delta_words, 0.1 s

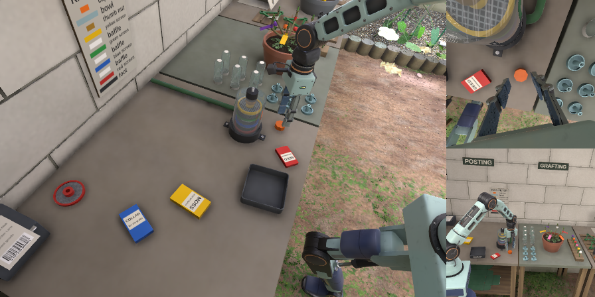R 256 599 642, 0 100 0, -11 0 99, 52. Base. Camera 666, 6 78 63, 100 -8 0

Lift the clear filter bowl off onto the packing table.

R up 44 away 1 tipaway 0 B500500500
